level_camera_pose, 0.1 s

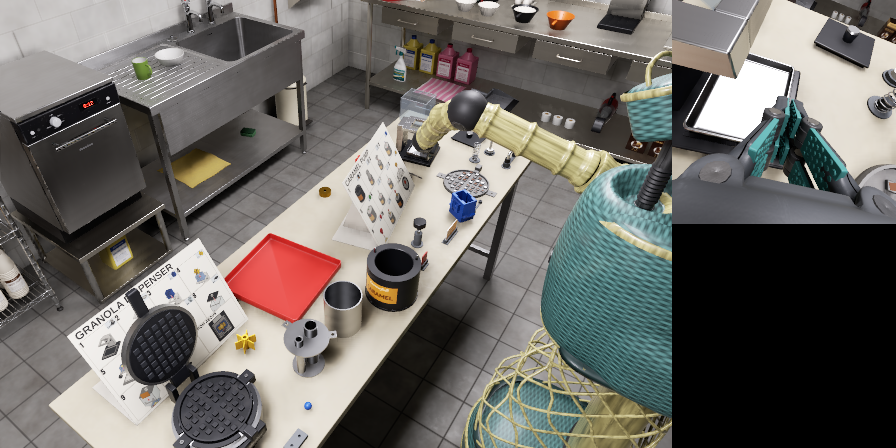R 389 1202 1845, 29 67 69, 90 6 -43, 2. Base. Camera 2077, -1 66 75, 100 1 0
R597801711529567569590506457002 B500500500

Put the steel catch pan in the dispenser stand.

R598801711531570564590501456000
